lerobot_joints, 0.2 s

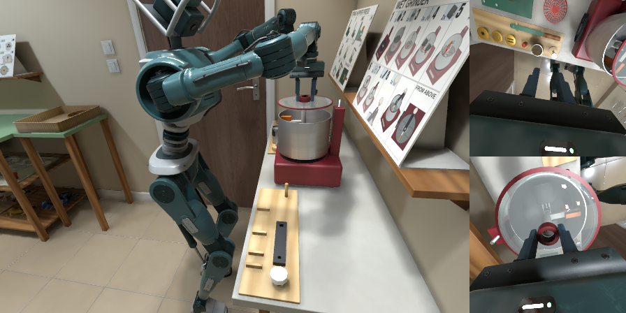R joints 105 13 -89 82 -76 97 -13, 468 -10 319, 0 0 -100, -99 13 0, 39. L joints 113 52 -88 103 -71 107 -133, 420 246 375, -2 1 -100, -12 -99 0, 32. Torso joints 437. Base. Camera 306 -905 551, -11 88 -45, 99 8 -7
{"right_j1.pos": 104.5, "right_j2.pos": 13.4, "right_j3.pos": -88.7, "right_j4.pos": 81.9, "right_j5.pos": -76.5, "right_j6.pos": 96.6, "right_j7.pos": -13.0, "right_grip.pos": 36, "left_j1.pos": 113.2, "left_j2.pos": 52.5, "left_j3.pos": -88.1, "left_j4.pos": 102.9, "left_j5.pos": -70.6, "left_j6.pos": 107.1, "left_j7.pos": -133.3, "left_grip.pos": 29, "t1.pos": 436.6, "forward.pos": 0.0, "left.pos": 0.0, "turn_left.pos": 0.0}

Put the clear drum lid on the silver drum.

{"right_j1.pos": 102.8, "right_j2.pos": 14.1, "right_j3.pos": -89.7, "right_j4.pos": 83.4, "right_j5.pos": -78.0, "right_j6.pos": 94.8, "right_j7.pos": -12.6, "right_grip.pos": 0, "left_j1.pos": 113.2, "left_j2.pos": 52.5, "left_j3.pos": -88.1, "left_j4.pos": 103.0, "left_j5.pos": -70.6, "left_j6.pos": 107.1, "left_j7.pos": -133.3, "left_grip.pos": 29, "t1.pos": 436.7, "forward.pos": -0.1, "left.pos": -0.2, "turn_left.pos": 0.0}
